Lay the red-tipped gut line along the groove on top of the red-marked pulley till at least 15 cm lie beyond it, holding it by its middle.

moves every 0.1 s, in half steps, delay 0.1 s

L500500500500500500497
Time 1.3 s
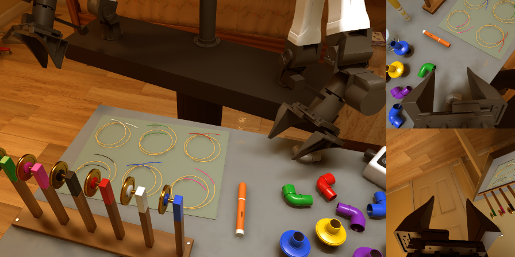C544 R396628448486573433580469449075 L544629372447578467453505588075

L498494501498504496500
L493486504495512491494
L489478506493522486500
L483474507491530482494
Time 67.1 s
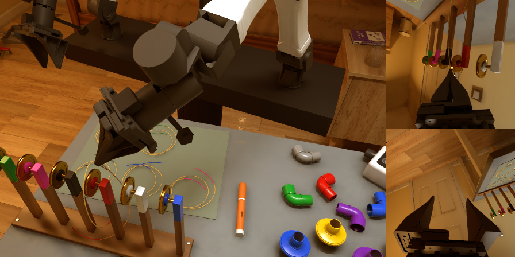C544 R396628448486573433580469449075 L459599334419545463550522416000

hold
hold
hold
hold
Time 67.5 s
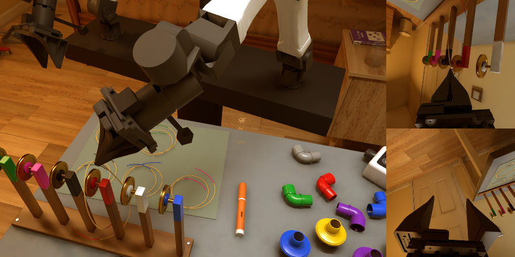C544 R396628448486573433580469449075 L459599334419545463550522416000

hold
hold
hold
hold
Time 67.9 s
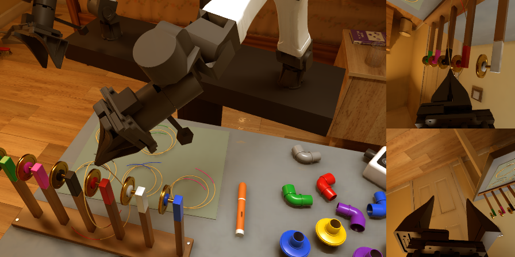C544 R396628448486573433580469449075 L459599334419545463550522416000

hold
hold
hold
hold
hold
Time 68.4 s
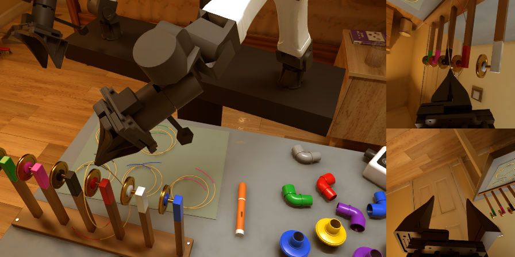C544 R396628448486573433580469449075 L459599334419545463550522416000

hold
hold
hold
hold
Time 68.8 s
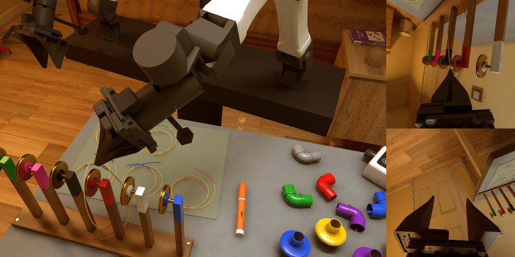C544 R396628448486573433580469449075 L459599334419545463550522416000

hold
hold
hold
hold
hold
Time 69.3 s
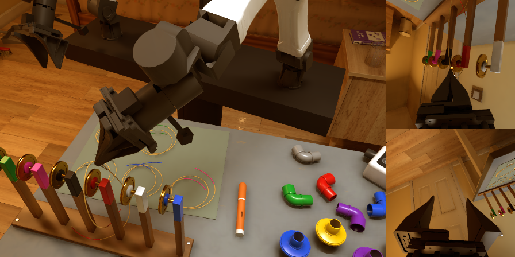C544 R396628448486573433580469449075 L459599334419545463550522416000

hold
hold
L501518502504504498500
L500522504505504497500
L502526504
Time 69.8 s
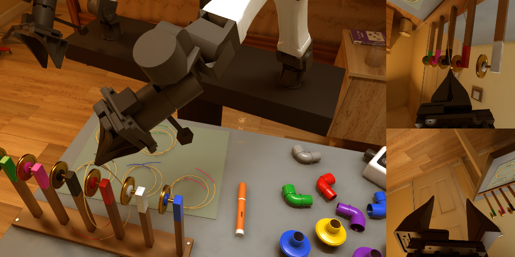C544 R396628448486573433580469449075 L459599334418545464549522416000

L504526503507502496500
L503528505507502496500
L504532507509502495500
L504532507509502495500
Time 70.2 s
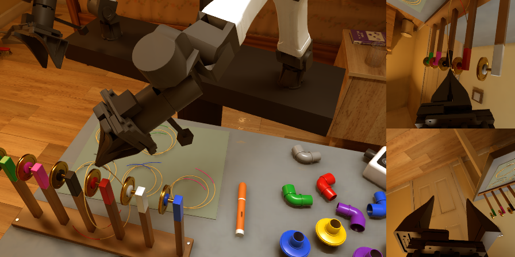C544 R396628448486573433580469449075 L459600335418546465549523416000

L505536509511504494500
L507536510511502494500
L506534511511502494500
L505532509
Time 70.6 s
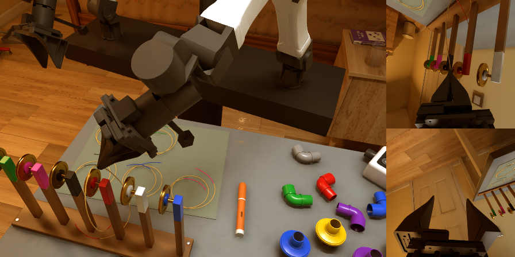C544 R396628448486573433580469449075 L459603336419548467548524416000

L506536508511502494500
L505536506
L504536507
hold
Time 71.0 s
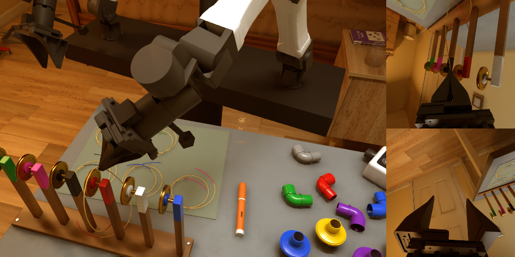C544 R396628448486573433580469449075 L459605336419549468548525416000

L504522507507502496500
hold
hold
hold
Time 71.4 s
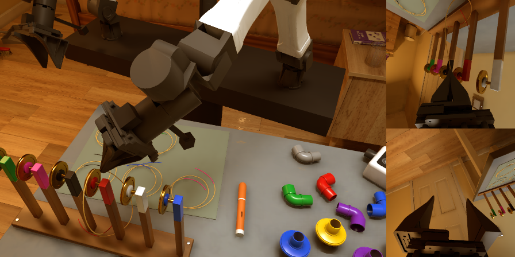C544 R396628448486573433580469449075 L459606336419551469548526416000

hold
hold
hold
hold
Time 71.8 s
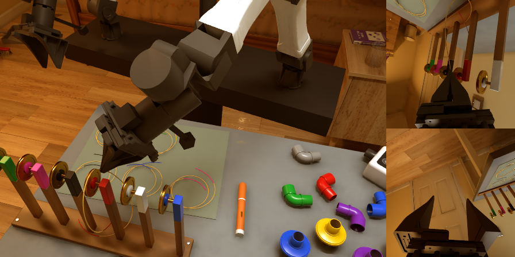C544 R396628448486573433580469449075 L459606336419551469549526416000

hold
hold
hold
hold
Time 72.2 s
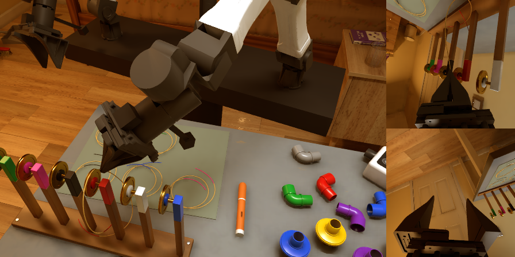C544 R396628448486573433580469449075 L459606336419551469549526416000

hold
hold
hold
hold
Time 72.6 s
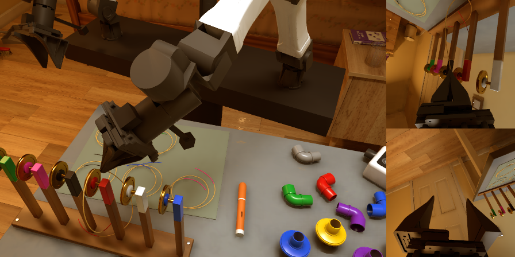C544 R396628448486573433580469449075 L459606336419551469549526416000

hold
hold
L502518504505502497513
hold
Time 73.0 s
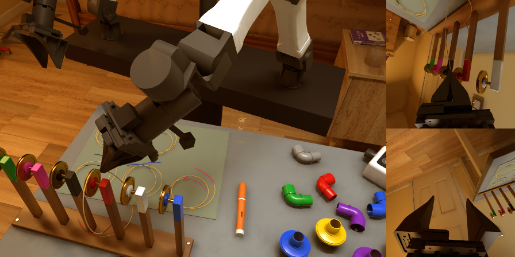C544 R396628448486573433580469449075 L459606336419551469549526416000

L502518504
hold
hold
hold
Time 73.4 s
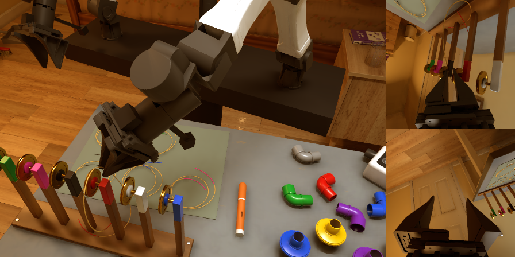C544 R396628448486573433580469449075 L459606337420551469549526417013

hold
hold
hold
hold
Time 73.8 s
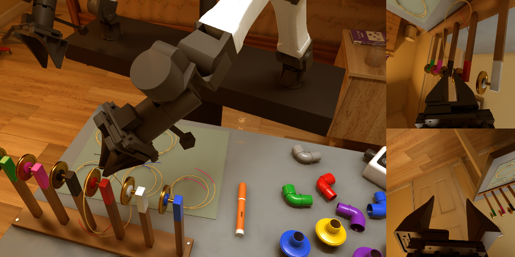C544 R396628448486573433580469449075 L459606337420551469549526417013

hold
hold
hold
hold
L502504508502500499505
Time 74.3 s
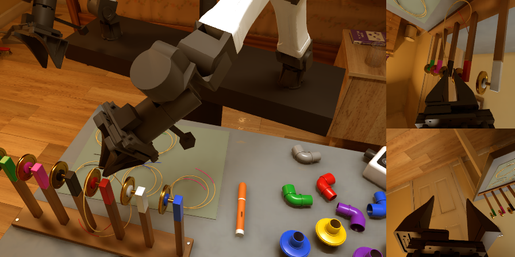C544 R396628448486573433580469449075 L459606337420551469549526417013

L503492514500498500509
L515488517500500500500
L526478520500502500506
L532462519496500497500
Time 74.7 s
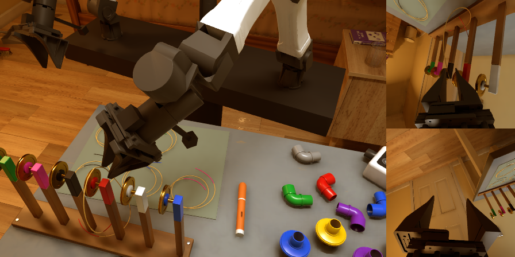C544 R396628448486573433580469449075 L461607339420553470549527417028

L543450518493494495507
L545440526489490488500
L543436539490488480500
L541424544489486479500
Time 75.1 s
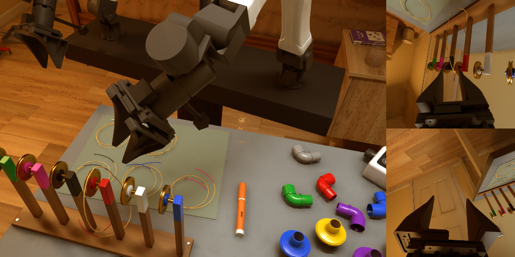C544 R396628448486573433580469449075 L468597343425556463554519418035

L537416549488484477500
L533414546487486480500
L529420539489488483500
L526436529492490488500
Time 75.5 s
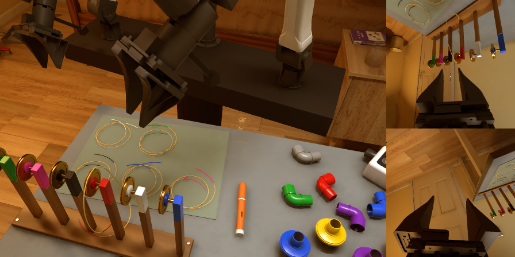C544 R396628448486573433580469449075 L474587351437563455563507423035

L517448520493492495500
L512464514495494498500
hold
hold
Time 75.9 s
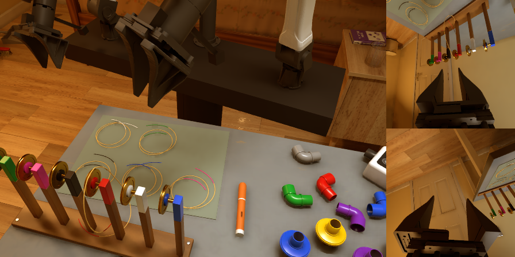C544 R396628448486573433580469449075 L477582354442565451566502425035

hold
hold
hold
hold
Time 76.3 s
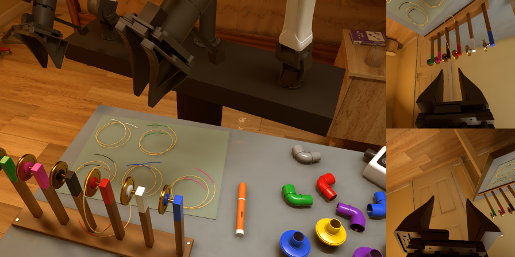C544 R396628448486573433580469449075 L477582354442565451566502425035

hold
hold
hold
hold
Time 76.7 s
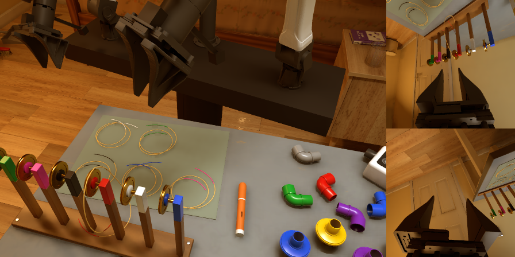C544 R396628448486573433580469449075 L477582354442565451566502425035

done
